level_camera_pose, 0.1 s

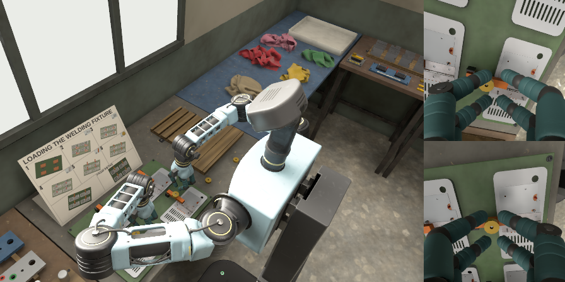R -12 1060 809, -1 100 0, 76 0 -65, 11, tips 18 -15 129, 19 12 128, -19 11 128, -19 -12 128. L -140 1057 627, 0 100 0, 94 0 -35, 10, tips 19 15 129, 19 -11 128, -19 -11 128, -19 11 128. Base. Camera 1139, 7 70 71, 99 -10 0
R497765452499600500576500435011t500500500i500500500m500500500r500500500 L465764407500600500594500465010t500500500i500500500m500500500r500500500 B500500500

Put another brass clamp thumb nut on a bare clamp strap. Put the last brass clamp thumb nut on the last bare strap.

R511764463500600500598500481024t500495502i500509502m500510502r500492502 L479763422500600500600500509024t500505502i500491504m500491504r500509504
